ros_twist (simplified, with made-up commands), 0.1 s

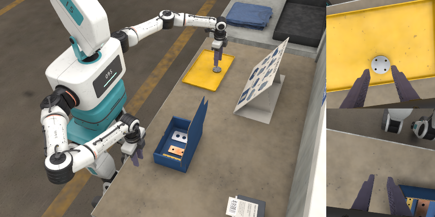R 347 -176 102, 0 0 -100, -4 100 0, 30. L 441 657 78, 0 0 -100, 5 100 0, 50. Base. Camera 822 -729 1187, -34 59 -73, 90 43 -7

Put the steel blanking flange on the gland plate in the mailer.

right_twist: {linear: {x: 0.000, y: 0.000, z: 0.000}, angular: {x: 0.00, y: 0.00, z: 0.00}}
right_gripper: {position: 0.030}
left_twist: {linear: {x: 0.003, y: -0.004, z: -0.123}, angular: {x: 0.00, y: 0.00, z: 0.03}}
left_gripper: {position: 0.078}
cmd_vel: {linear: {x: 0.000, y: 0.000}, angular: {z: 0.00}}
